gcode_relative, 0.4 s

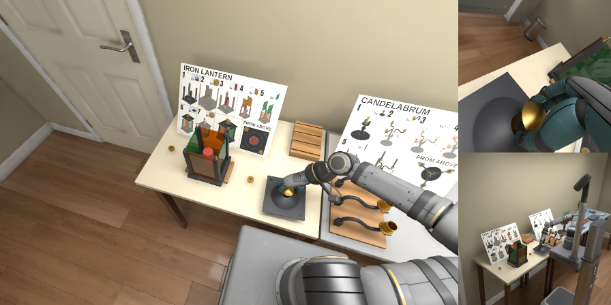R 341 66 79, 0 0 -100, -15 99 0, 23, tips 13 21 104, 21 57 106, 5 56 105. Base. Head 16 56. Camera 8 178 749, 54 15 -83, 28 -96 0

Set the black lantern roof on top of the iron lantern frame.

G91 G1 X8.0 Y39.2 Z79.3 A-0.1 B-0.1 C-0.6 S7.7
